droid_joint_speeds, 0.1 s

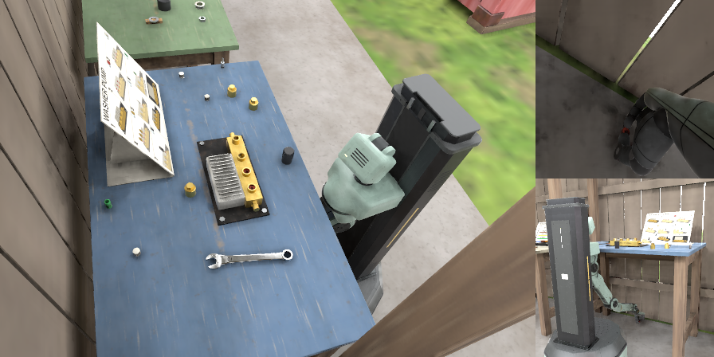R joints 15 27 44 -3 -31 4, 727 -163 15, 5 -2 -100, 95 -30 6, 4, tips 22 39 128, 24 70 130, 8 53 78, -14 50 70. Torso joints 10. Base. Camera 686 484 1817, -32 -51 -80, -91 41 11

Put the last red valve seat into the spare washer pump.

[0.00, 0.02, 0.02, 0.00, -0.05, 0.00, 1.00, 0.000, 0.000, 0.000, 0.000, 0.000, 0.000, 0.000, 0.000, 0.000, 0.000, 0.000, 0.000, 0.000, 0.000, 0.000, 0.00]
